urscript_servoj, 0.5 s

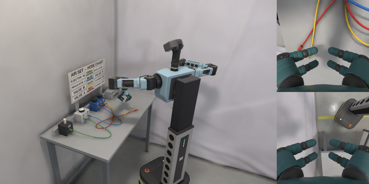R joints 90 105 -86 129 -88 93 85, 319 -410 240, 0 0 -100, -50 87 0, 26, tips 19 -21 109, 19 22 109, -19 21 109, -19 -21 109. L joints 83 53 -102 105 -98 74 93, 449 215 107, -1 -1 -100, 77 64 -2, 20, tips 19 18 109, 19 -18 109, -19 -18 109, -19 18 109. Torso joints 803. Base. Camera -932 1106 971, 72 -55 -42, -59 -81 4
servoj([1.5766, 1.8264, -1.5057, 2.2491, -1.5280, 1.6257, 1.4749]) # right
rq_move(195) # right
set_thumb([0.019, -0.021, 0.109]) # right
set_index([0.019, 0.022, 0.109]) # right
set_middle([-0.019, 0.021, 0.109]) # right
set_ring([-0.019, -0.021, 0.109]) # right
servoj([1.4501, 0.9234, -1.7756, 1.8392, -1.7105, 1.2982, 1.6309]) # left
rq_move(208) # left
set_thumb([0.019, 0.018, 0.109]) # left
set_index([0.019, -0.018, 0.109]) # left
set_middle([-0.019, -0.018, 0.109]) # left
set_ring([-0.019, 0.018, 0.109]) # left
set_torso([0.803])
set_base([0.000, 0.000, 0.0000])

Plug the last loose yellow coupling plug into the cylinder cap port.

servoj([1.5769, 1.8280, -1.5059, 2.2500, -1.5276, 1.6251, 1.4742]) # right
set_thumb([0.019, -0.022, 0.109]) # right
set_index([0.019, 0.021, 0.109]) # right
servoj([1.3493, 0.7474, -1.8268, 1.8125, -1.8400, 1.2198, 1.5784]) # left
set_thumb([0.019, 0.019, 0.110]) # left
set_index([0.019, -0.018, 0.110]) # left
set_middle([-0.019, -0.019, 0.109]) # left
set_base([0.000, 0.000, -0.0002])
